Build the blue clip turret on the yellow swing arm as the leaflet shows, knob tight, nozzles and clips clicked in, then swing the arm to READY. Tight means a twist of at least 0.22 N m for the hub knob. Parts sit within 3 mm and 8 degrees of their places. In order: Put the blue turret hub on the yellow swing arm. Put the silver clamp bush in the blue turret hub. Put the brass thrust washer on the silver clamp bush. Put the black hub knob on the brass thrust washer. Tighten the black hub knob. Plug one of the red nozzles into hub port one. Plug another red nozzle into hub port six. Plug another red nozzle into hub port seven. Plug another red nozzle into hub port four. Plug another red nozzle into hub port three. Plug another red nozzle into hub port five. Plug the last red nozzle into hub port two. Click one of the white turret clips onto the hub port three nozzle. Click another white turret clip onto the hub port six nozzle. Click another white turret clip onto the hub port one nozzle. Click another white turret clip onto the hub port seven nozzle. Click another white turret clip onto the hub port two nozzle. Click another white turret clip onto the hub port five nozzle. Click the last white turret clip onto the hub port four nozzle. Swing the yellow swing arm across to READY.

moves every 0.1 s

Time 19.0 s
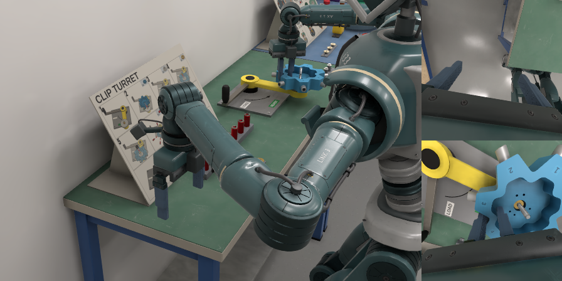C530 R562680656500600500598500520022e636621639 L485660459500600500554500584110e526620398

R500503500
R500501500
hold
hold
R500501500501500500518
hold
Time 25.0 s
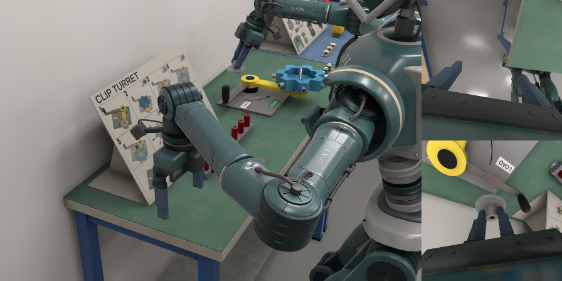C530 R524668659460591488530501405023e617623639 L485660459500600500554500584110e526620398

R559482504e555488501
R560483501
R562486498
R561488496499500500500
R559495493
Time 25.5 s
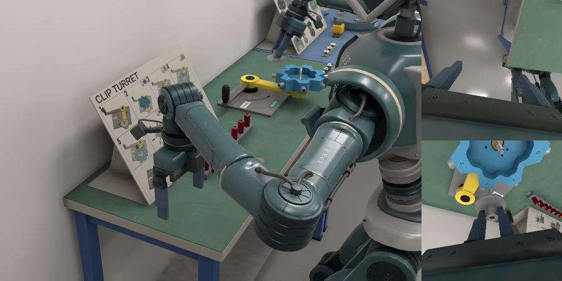C530 R557659660459591488531501405023e648618637 L485660459500600500554500584110e526620398

R554500492
R538506494
R520510497
R506508499
hold
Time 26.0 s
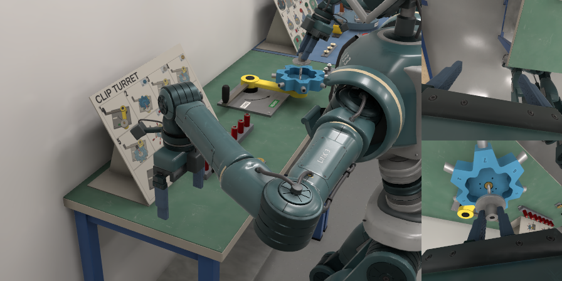C530 R574662658460591487531500405023e663617630 L485660459500600500554500584110e526620398

R500500500
hold
hold
R501502500
R501505499501500499500
R501507499
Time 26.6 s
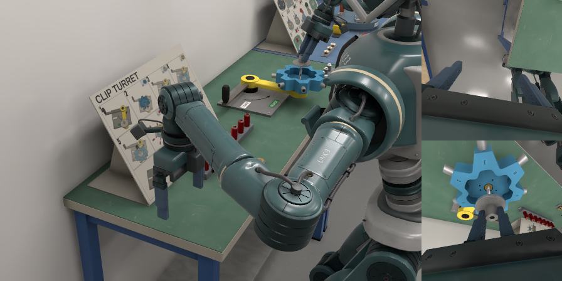C530 R575663658461591487531500405023e663617630 L485660459500600500554500584110e526620398

R501507500
R501506500
R500505500
R500505500
R500505500
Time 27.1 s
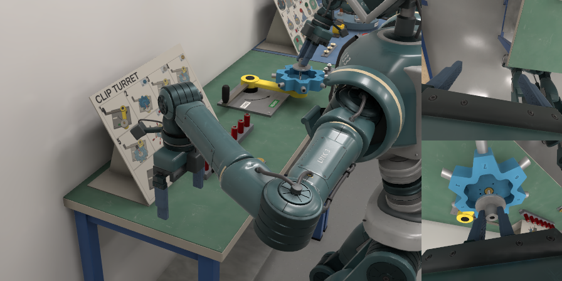C530 R575667658460591487531500405023e663617630 L485660459500600500554500584110e526620398

R500505500
R501505500
R501503500
hold
hold
R501500500500500499500
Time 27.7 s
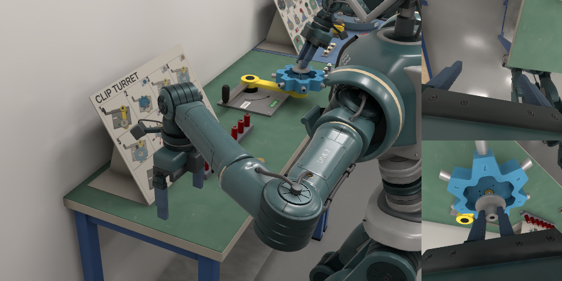C530 R575668658460591487531500405023e663617630 L485660459500600500554500584110e526620398

hold
hold
R501504500
R501509500
R501516501
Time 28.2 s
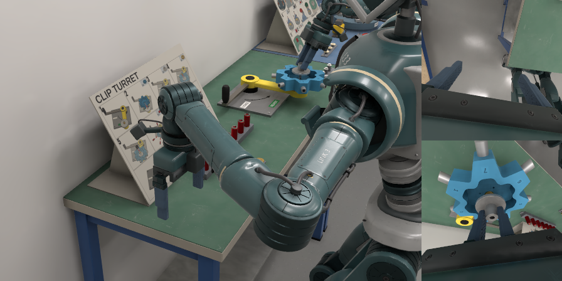C530 R575671658461591487531500405023e663617630 L485660459500600500554500584110e526620398

R501520501
R501517500
R501512500
hold
hold
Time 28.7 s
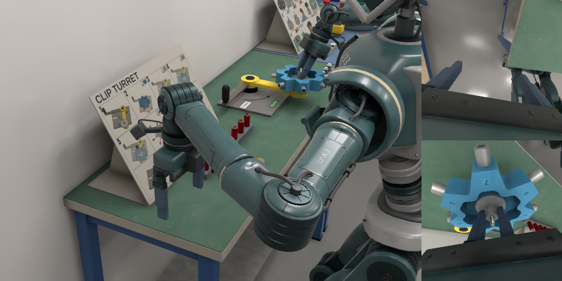C530 R575677658461591487531500405023e663618630 L485660459500600500554500584110e526620398

hold
R501501501500500499519
hold
hold
hold
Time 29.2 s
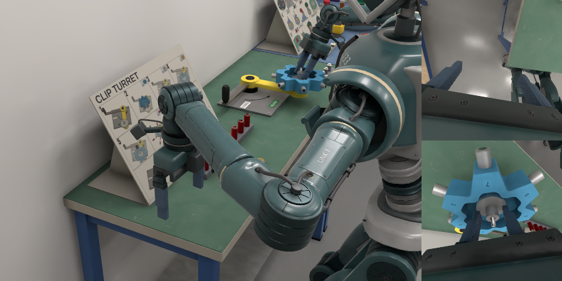C530 R575678658461591487531500405042e662618630 L485660459500600500554500584110e526620398

hold
hold
R500498499
R500494499
R500486500501500501500
R500476500
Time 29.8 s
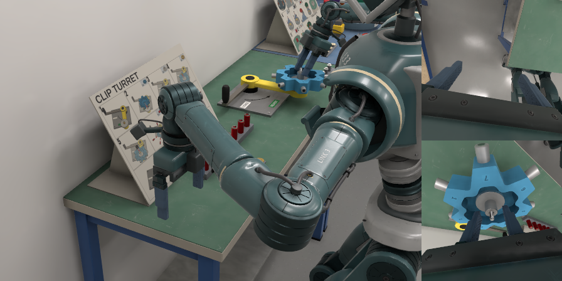C530 R575673658461591488531501405042e663617630 L485660459500600500554500584110e526620398

R495473490502496501503
R486478471504490501500
R480487457505485500500
R478496450505482499500
R477503447504480497500
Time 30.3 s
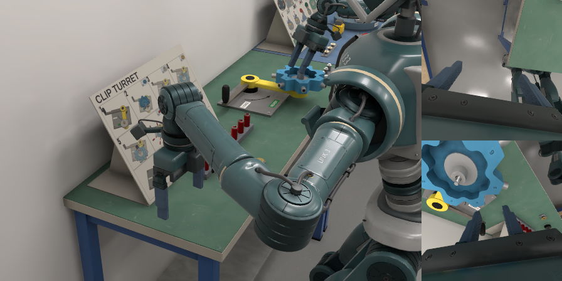C530 R567666638464592486553508416043e662617631 L485660459500600500554500584110e526620398

R477507447504480496500
R477508447504479496500e469505515
R478509447503479496500e463504514
R478510448504479496500
R478511447504478496500
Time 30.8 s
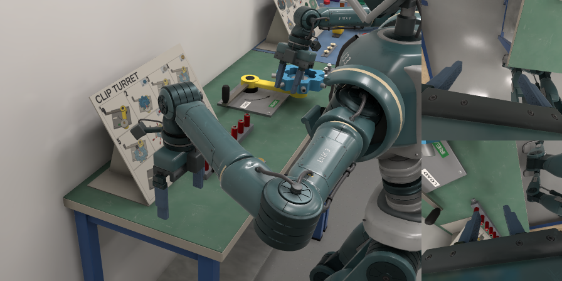C530 R555670609478596482582509444045e643620638 L485660459500600500554500584110e526620398

R478511448505478496500
R479512449505478496500
R479513448506479496500e436506499
R478514449507480496500
R478515451508480497500
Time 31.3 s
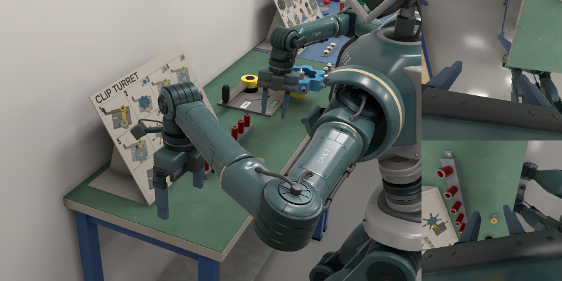C530 R544677580491599488598506482045e609625638 L485660459500600500554500584110e526620398

R478517452509481497500
R479519454508485497500
R481522457507488497500
R486522468505492497500
R493518483503497497500
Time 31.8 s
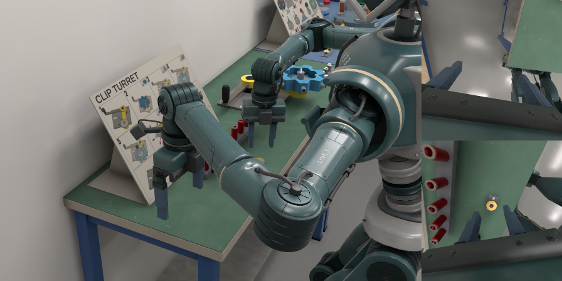C530 R535688559499600500600501506045e578630623 L485660459500600500554500584110e526620398

R498511493
R500505498
hold
hold
hold
R500510501e500502499
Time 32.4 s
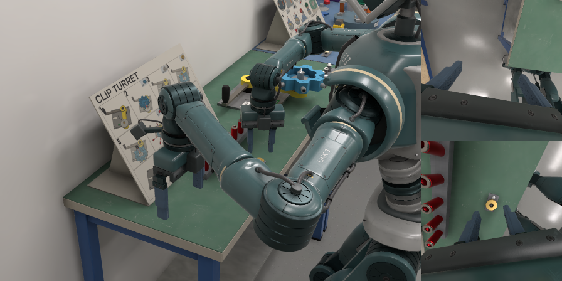C530 R535690558500600500600500505045e576632621 L485660459500600500554500584110e526620398

R500521502e501506499
R500522502
R500516501
R500509500
hold
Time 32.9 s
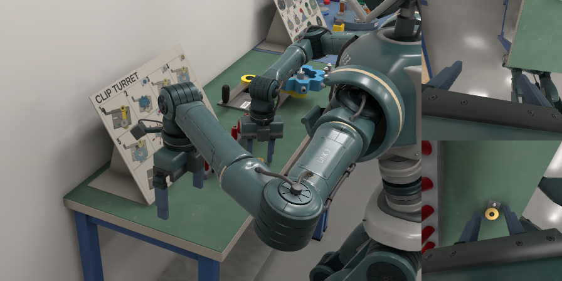C530 R535699559500600500600500505045e577635621 L485660459500600500554500584110e526620398

hold
R500499500500500500460
R500499500500500500460
R500500500500500500461
hold
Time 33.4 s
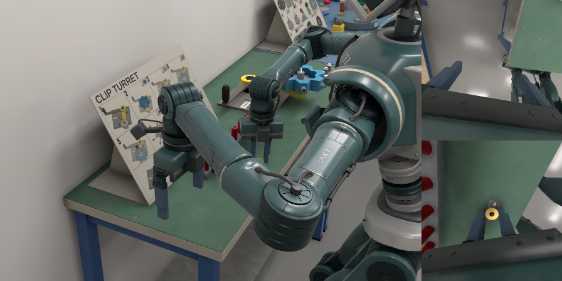C530 R534699559500600500600500505024e577635621 L485660459500600500554500584110e526620398

hold
hold
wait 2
R500496500
R501490501
R503481508
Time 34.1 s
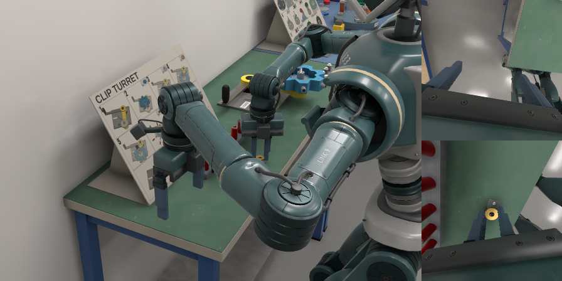C530 R535696559500600500600500505023e577634621 L485660459500600500554500584110e526620398

R507474516
R513471529
R518472542
R521475549
R523478552500500499500
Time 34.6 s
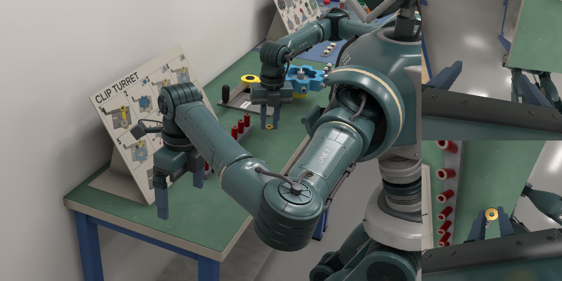C530 R543682580499600500600501505023e593626633 L485660459500600500554500584110e526620398

R523479552
R524481553
R524482554500500500500e552486509
R524483554
R523483553
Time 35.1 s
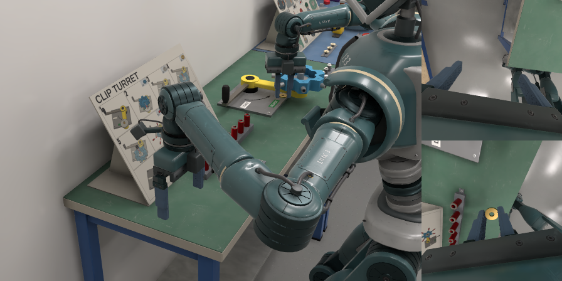C530 R556672610500600500600500505023e622619640 L485660459500600500554500584110e526620398

R523484554
R524485554500500500500
R524486555
R524488554
R524490554
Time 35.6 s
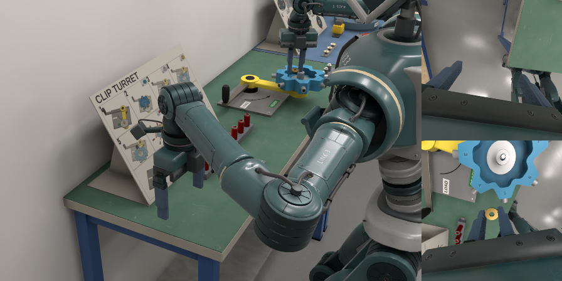C530 R568664640500600500600500505023e642617638 L485660459500600500554500584110e526620398

R523495553
R521500549
R515506533e507499498
R507510516e504499500
R502508506e501500500
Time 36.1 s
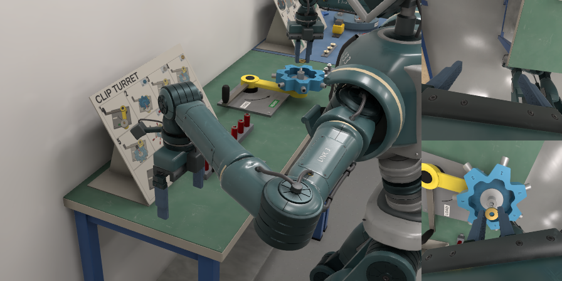C530 R576666658500600500600500505023e648617637 L485660459500600500554500584110e526619398

hold
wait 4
R499500499
hold
hold
hold
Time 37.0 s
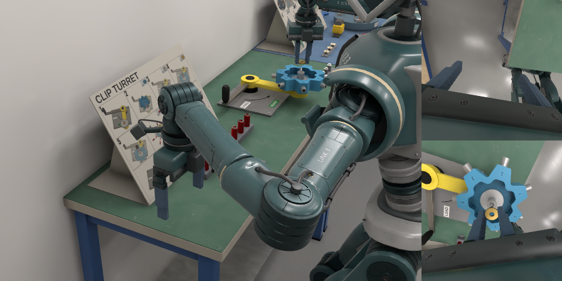C530 R575666658500600500600500505023e647617637 L485660459500600500554500584110e526620398

R500503500501500500500
R500507500502500501500
R500508501503500501500
R501507501
R500506500501500500500
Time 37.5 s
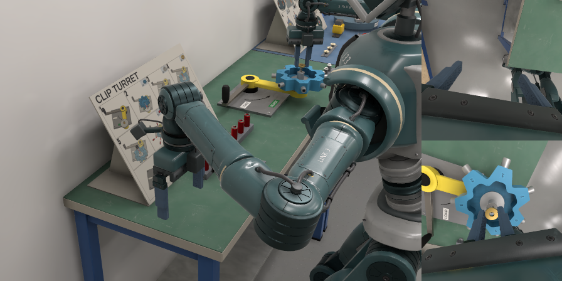C530 R575669658499600504600501505023e649617636 L485660459500600500554500584110e526620398

R500506500
R500506500
R500505500
R500506500
R500507499
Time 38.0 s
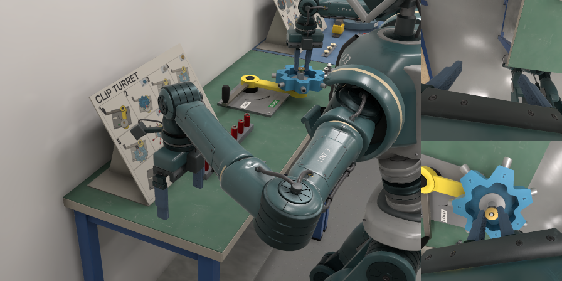C530 R575673658499600504600501505023e649618636 L485660459500600500554500584110e526620398

R500507499
R500507500
R500504500500500500500
hold
hold
R500503500500500500518
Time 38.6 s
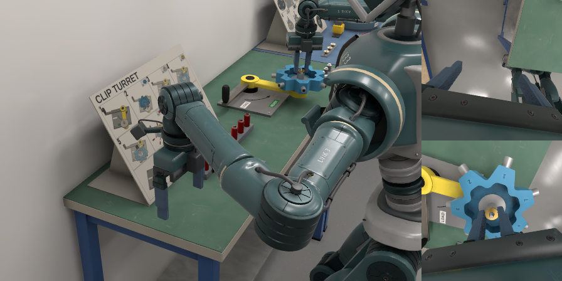C530 R575674658499600504600501505023e649618636 L485660459500600500554500584110e526619398

hold
hold
R500501500
hold
hold
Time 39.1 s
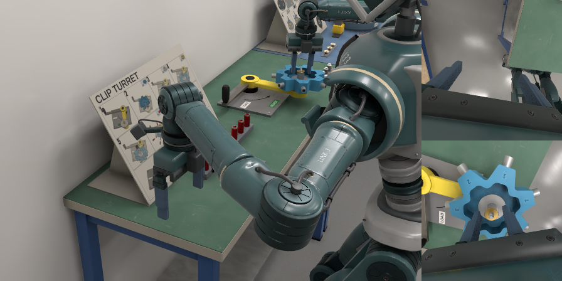C530 R575675658499600504600501505041e649618636 L485660459500600500554500584110e526620398

R500497500
R500494500
R498487497500498500500
R495478492500495500500
R490475480500487500511
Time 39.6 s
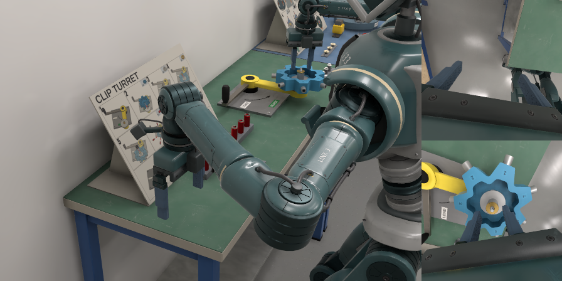C530 R575669656499600504600501509041e648618636 L485660459500600500554500584110e526620398

R482479465500475500500
R477485456500467499500
R476490454500463499500e480495505 Le500500499
R475495453500462499500e477496506
R475498451499462500500e472498505
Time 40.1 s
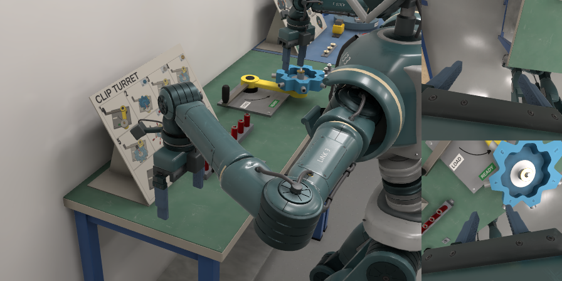C530 R563661634498600504577499564052e639616639 L485660459500600500554500584110e526619398

R474500449499462499500e467498505
R473501448500462499500e461498504
R472503447500463500500e455500501
R472506446499464500500e454501499
R473508447500464499500
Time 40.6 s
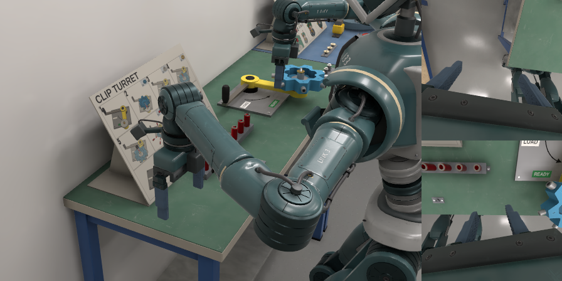C530 R549663604497600502515498599052e617615640 L485660459500600500554500584110e526620398

R474509447500464499500
R473511447500465500500
R473512448499465500500
R473514447499464499500
R474515448500464499500
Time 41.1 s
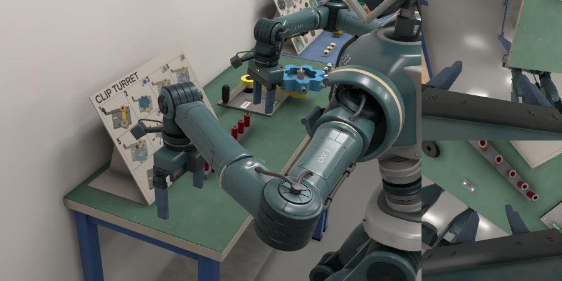C530 R535669575498600501449499586052e587618630 L485660459500600500554500584110e526620398

R475517449500463500500e454505470
R475519451500462500500
R475520453500462500500
R476522453499462500500
R477526455499464500500
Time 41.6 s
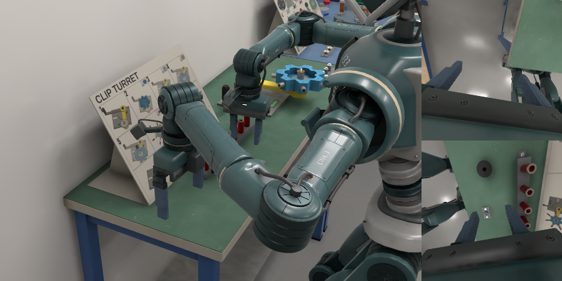C530 R522679548500600500405500530052e564623610 L485660459500600500554500584110e525620398

R479530459500469500500
R484528470500478500500
R491521483500488500500
R495512494500495501500
R498506499
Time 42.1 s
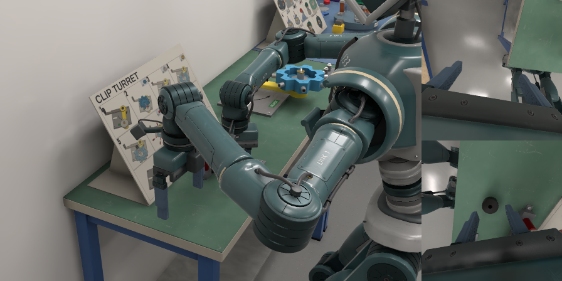C530 R516692533500600501400500494052e556629596 L485660459500600500554500584110e525620398

hold
R500500501
hold
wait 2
R500500501
hold
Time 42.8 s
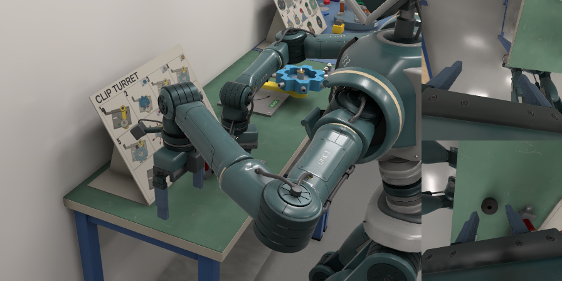C530 R515692533500600500400500495052e556629596 L485660459500600500554500584110e525620398

hold
hold
R502506499
R504512498
R504517498
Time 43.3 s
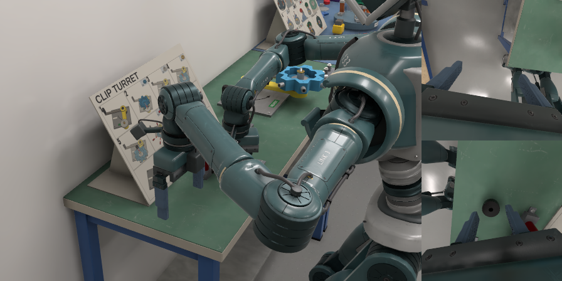C530 R516696533500600500400500495052e556630596 L485660459500600500554500584110e525620398

R502518499
R500514500
R500509500
hold
R500501500
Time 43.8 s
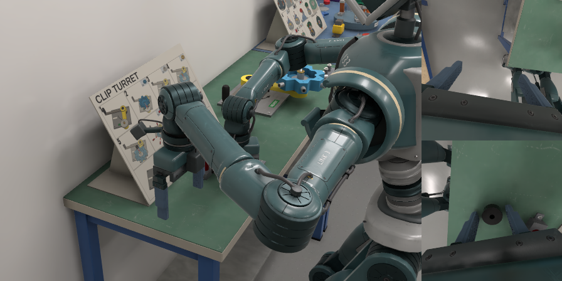C530 R517701533500600500400500495052e556634596 L485660459500600500554500584110e525620398

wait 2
R500500500500500500460
R500500500500500500460
R500500500500500500460
R500500500500500500460
R500500500500500500464
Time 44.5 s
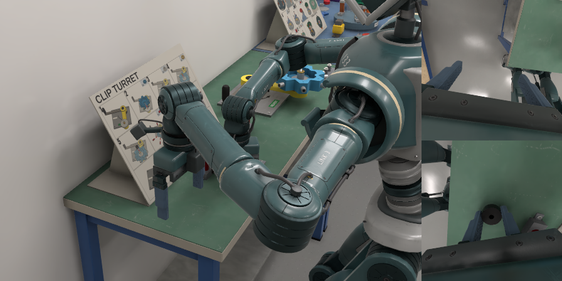C530 R517701533500600500400500495035e556634596 L485660459500600500554500584110e525620398

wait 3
R500496500
R501491501
R503484506500499500500
R507477514500498499500
R513474527499495499500
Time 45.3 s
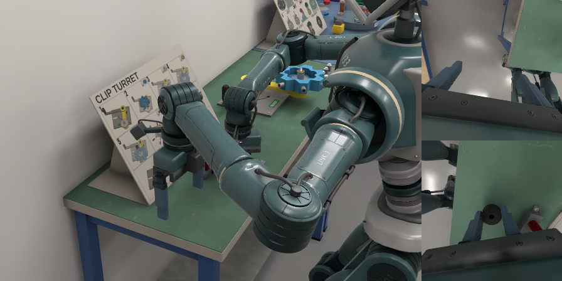C530 R518694536500600500400500493035e557630599 L485660459500600500554500584110e525620398

R519476538499493500500
R522478545500492500500
R524480548500491499500
R524481550500490499500
R524483550500490499500
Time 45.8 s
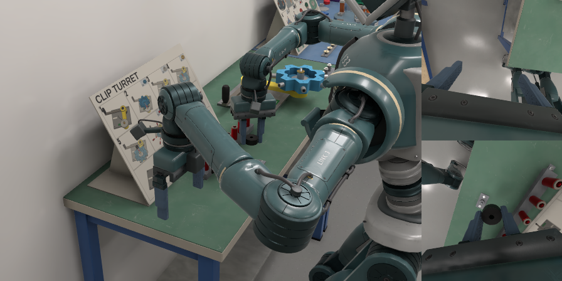C530 R529682560499600499403499477035e574622621 L485660459500600500554500584110e526621398

R525484550500491499500
R525484550500491500500
R525485550500491500500
R525486551500491499500
R525486551501492499500
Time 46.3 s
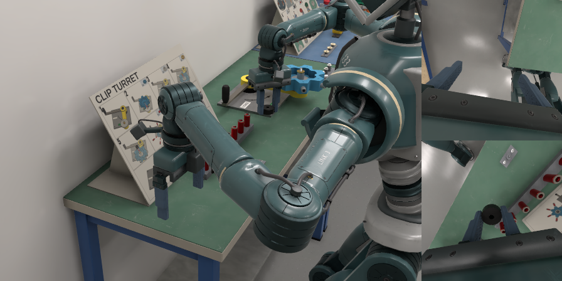C530 R542674588500600499408499461035e601618636 L485660459500600500554500584110e526620398

R525486550500492500500
R525487551500492500500
R525488550500491500500e546494503
R525488551500491500500
R525488551500491500500
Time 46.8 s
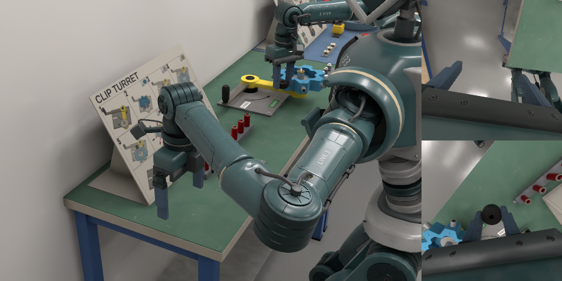C530 R556667616499600499416499446035e628615640 L485660459500600500554500584110e526620398

R525489550501491500500
R525490551501490500500
R526492552500490500500
R526494551500490499500
R524498548501490500500
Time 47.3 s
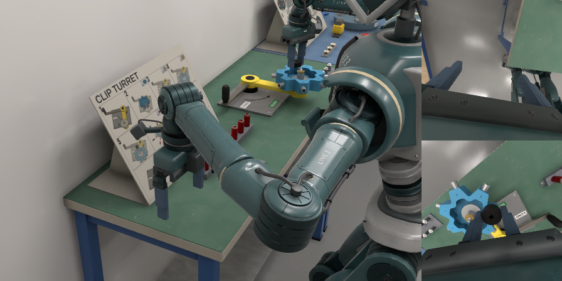C530 R569662645500600499427499432035e644616638 L485660459500600500554500584110e526620398

R521502543501492500500
R514507529501495500500
R507509515501497500500
R502506505
R500502501
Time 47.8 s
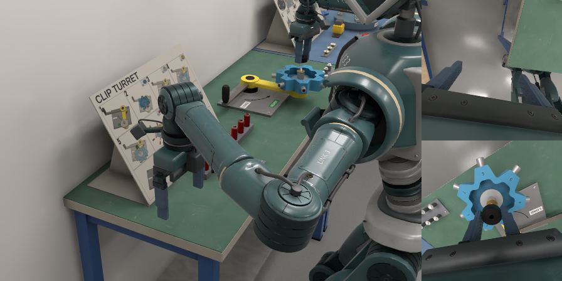C530 R575665659500600500433500426035e647617637 L485660459500600500554500584110e526620398

hold
hold
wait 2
R500503499
R500506499
R501507500501500500500
